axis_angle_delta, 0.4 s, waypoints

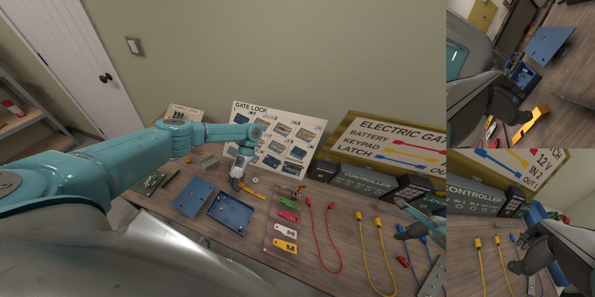R 439 -400 127, 3 2 -100, 69 -73 1, 38, tips 15 20 125, 21 74 125, 4 73 125. L 410 112 55, -5 -22 -98, 100 -9 -3, 30, tips 15 -24 124, 21 -69 125, 4 -69 125. Base. Camera 104 35 620, 59 30 -75, 45 -89 0

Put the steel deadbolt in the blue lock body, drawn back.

right position: 6.5 -1.5 -3.3; rotation: 0.08 -0.20 -0.98 16.7; gripper: 3.8; thumb: 0.0 0.0 -0.1; index: 0.0 0.0 0.0; middle: 0.0 0.0 0.0
left position: 1.5 0.6 -1.2; rotation: -0.95 -0.18 0.24 7.5; gripper: 3.0; thumb: 0.0 0.0 0.0; index: 0.0 0.0 0.0; middle: 0.0 0.0 0.0
base: 0.0 0.0 0.0
